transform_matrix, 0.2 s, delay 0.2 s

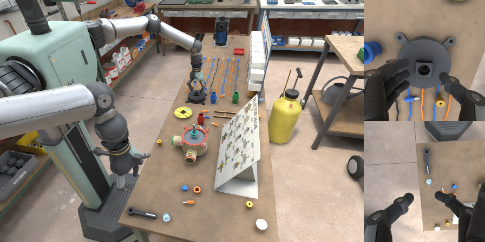R 453 -298 292, 1 0 -100, -1 100 0, 36, tips 0 -28 145, 23 99 133, 0 26 147, -23 101 131. L 500 595 78, -1 0 -100, -100 1 1, 51, tips 0 36 145, 23 -34 146, 0 -33 147, -23 -34 146. Base. Camera 722 -619 857, -21 73 -65, 97 23 -5
right matrix: -1.000 -0.013 0.006 0.453 -0.013 1.000 0.004 -0.298 -0.006 0.004 -1.000 0.292; gripper: 0.036; thumb: 0.000 -0.028 0.145; index: 0.023 0.099 0.133; middle: 0.000 0.026 0.147; ring: -0.023 0.101 0.131
left matrix: -0.012 -1.000 -0.008 0.500 -1.000 0.012 -0.003 0.595 0.003 0.008 -1.000 0.078; gripper: 0.051; thumb: 0.000 0.036 0.145; index: 0.023 -0.034 0.146; middle: 0.000 -0.033 0.147; ring: -0.023 -0.034 0.146
base: 0.000 0.000 0.000

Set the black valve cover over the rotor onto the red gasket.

right matrix: -1.000 -0.013 0.005 0.453 -0.013 1.000 0.004 -0.298 -0.005 0.004 -1.000 0.292; index: 0.023 0.103 0.129; middle: 0.000 0.027 0.147; ring: -0.023 0.103 0.129
left matrix: -0.011 -1.000 -0.006 0.501 -1.000 0.011 -0.002 0.596 0.003 0.006 -1.000 0.049; gripper: 0.052; thumb: 0.000 0.035 0.145; index: 0.023 -0.034 0.147; middle: 0.000 -0.034 0.147; ring: -0.023 -0.034 0.147
